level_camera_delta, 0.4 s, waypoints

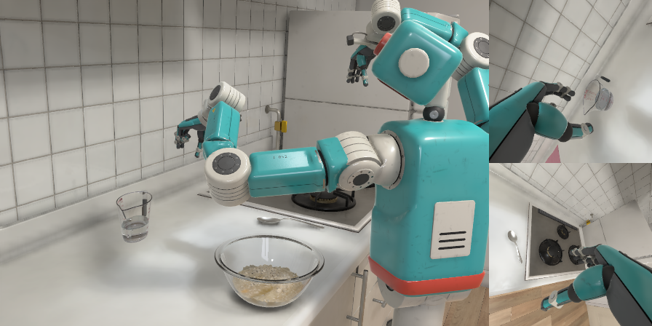R 261 99 1117, 0 100 0, -24 0 97, 63, tips 10 -8 81, 14 69 82, 3 70 83, -8 70 80, -19 69 68. L -117 257 1064, -21 97 9, 77 22 -60, 43, tips 10 -5 82, 16 -58 83, 4 -58 83, -7 -26 44, -14 -26 39. Camera 504, 1 26 97, 100 -3 0

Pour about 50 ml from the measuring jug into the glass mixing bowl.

R500500500500500500500 L455551533508467509490t500498500i500504500m500503500r501500500l500499500
